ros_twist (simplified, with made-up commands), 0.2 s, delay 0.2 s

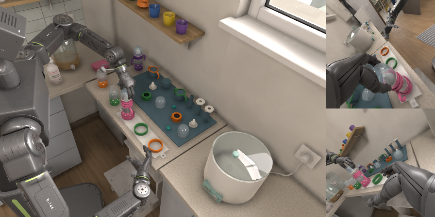R 436 -111 90, -34 93 -13, 94 35 0, 76, tips 13 -5 104, 18 84 106, 3 84 106, -10 84 102, -23 82 89. L 458 194 167, -1 0 -100, -43 90 0, 49, tips 14 -8 105, 20 -70 105, 6 -70 105, -8 -36 47, -18 -35 43. Base. Camera 315 -732 1028, 24 65 -72, 95 -30 5

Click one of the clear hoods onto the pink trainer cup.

right_twist: {linear: {x: 0.000, y: 0.000, z: 0.000}, angular: {x: 0.00, y: 0.00, z: 0.00}}
right_gripper: {position: 0.076}
right_thumb: {thumb_x: 0.000, thumb_y: 0.000, thumb_z: 0.000}
right_index: {index_x: 0.000, index_y: 0.000, index_z: 0.000}
right_middle: {middle_x: 0.000, middle_y: 0.000, middle_z: 0.000}
right_ring: {ring_x: 0.000, ring_y: 0.000, ring_z: 0.000}
right_little: {little_x: 0.000, little_y: 0.000, little_z: 0.000}
left_twist: {linear: {x: -0.001, y: 0.000, z: -0.057}, angular: {x: 0.00, y: 0.00, z: 0.00}}
left_gripper: {position: 0.035}
left_thumb: {thumb_x: 0.000, thumb_y: 0.000, thumb_z: 0.000}
left_index: {index_x: 0.000, index_y: 0.000, index_z: 0.000}
left_middle: {middle_x: 0.000, middle_y: 0.000, middle_z: 0.000}
left_ring: {ring_x: 0.000, ring_y: 0.000, ring_z: 0.000}
left_little: {little_x: 0.000, little_y: 0.000, little_z: 0.000}
cmd_vel: {linear: {x: 0.000, y: 0.000}, angular: {z: 0.00}}
